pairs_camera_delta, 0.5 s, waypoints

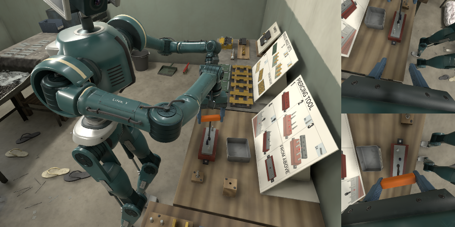R 162 25 882, 7 79 61, -100 8 1, 79. L 189 -112 1058, -8 99 7, -97 -10 23, 62. Base. Camera 1548, -6 -78 -62

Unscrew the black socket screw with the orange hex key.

R: position x=+0 y=+6 z=+6 rotation rx=+0.0 ry=+0.2 rz=+0.2 grip=-14
